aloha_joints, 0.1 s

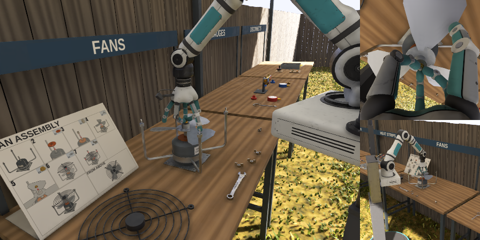R joints -29 32 104 0 45 102, 527 257 175, 0 0 -100, 29 -96 0, 9, tips 0 -12 132, 89 -29 145, 8 10 132, -7 10 131, -89 -29 145. Torso joints 791. Base. Camera -227 779 526, 78 -51 -35, -57 -82 -6
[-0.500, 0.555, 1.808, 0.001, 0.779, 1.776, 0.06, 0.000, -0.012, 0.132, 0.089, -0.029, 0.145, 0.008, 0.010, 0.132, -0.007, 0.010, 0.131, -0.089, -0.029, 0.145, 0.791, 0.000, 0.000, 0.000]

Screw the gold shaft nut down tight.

[-0.498, 0.557, 1.807, 0.003, 0.779, 2.241, 0.00, 0.000, -0.008, 0.128, 0.090, -0.029, 0.145, 0.005, 0.007, 0.128, -0.006, 0.008, 0.129, -0.089, -0.029, 0.145, 0.791, 0.000, 0.000, 0.000]
